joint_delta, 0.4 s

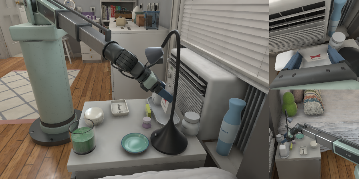R joints 54 77 185 193 50 -54 105, 720 -696 113, 77 -1 -64, -2 -100 0, 83. Camera 507 -1320 444, 11 89 -44, 99 -11 1

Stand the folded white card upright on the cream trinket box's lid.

R500504499499498497504498
